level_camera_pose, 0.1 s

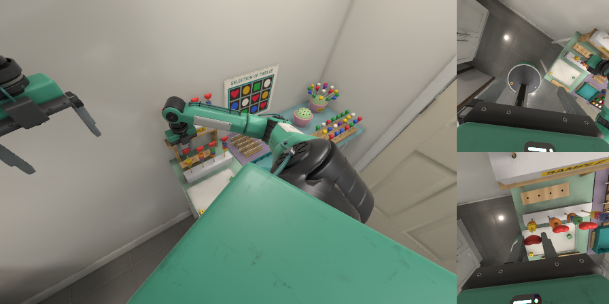R -184 560 501, 0 100 0, 84 0 54, 35. L -322 248 229, 0 100 0, 59 0 80, 110. Camera 774, 0 75 66, 100 0 0
R454640375500600500584500554035 L419562307500600500559500580110

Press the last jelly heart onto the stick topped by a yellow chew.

R454643375499600499584501554029
